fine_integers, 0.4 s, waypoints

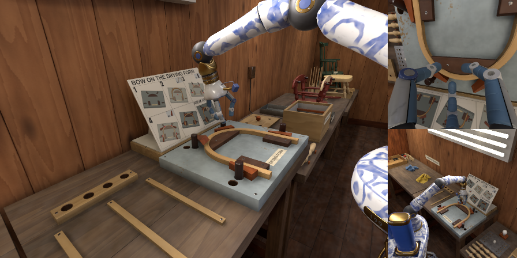R 382 -465 147, -29 -3 -96, 94 16 -29, 44, tips 0 -33 146, 25 14 146, -25 14 146. Base. Camera 611 288 414, -13 -92 -37, -98 17 -6
38242,-46498,14655,-18788,-22280,3118,4377,0,-3284,14638,2472,1411,14591,-2458,1411,14554,0,0,0

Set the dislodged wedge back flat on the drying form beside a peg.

38280,-46449,14667,-18788,-22273,3135,4463,0,-3126,14686,2621,1531,14650,-2639,1515,14672,6923,1171,-15
